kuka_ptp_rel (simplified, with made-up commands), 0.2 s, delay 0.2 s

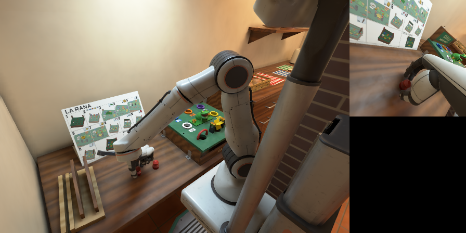R joints -55 13 125 -63 69 111, 411 268 33, 0 0 -100, 70 -71 0, 48, tips 21 32 177, 34 101 178, 8 101 178, -14 57 94, -30 55 85. Torso joints 386. Base. Camera -142 527 705, 64 -56 -52, -63 -77 5

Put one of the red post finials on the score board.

GRIP(38.8)
SET_thumb({thumb_x -0.3, thumb_y 5.8, thumb_z 0.0})
SET_index({index_x 0.0, index_y -4.0, index_z 0.0})
SET_middle({middle_x 1.0, middle_y -4.1, middle_z 0.0})
